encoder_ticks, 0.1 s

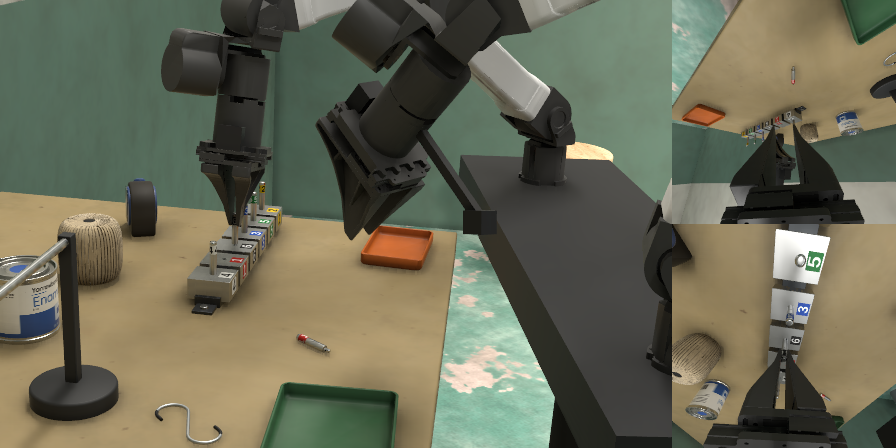R joints 31 54 49 66 82 -50, 498 -51 69, 9 21 -97, -99 15 -6, 7. L joints 16 -12 129 28 72 -24, 355 178 139, 44 -44 -78, 71 70 0, 24. Camera 418 1121 461, -4 -95 -32, -100 2 4
2399,2663,2608,2802,2985,1477,7,2233,1916,3512,2366,2871,1780,24

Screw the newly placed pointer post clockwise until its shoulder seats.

2390,2663,2608,2769,3016,1760,0,2233,1916,3512,2366,2871,1780,24
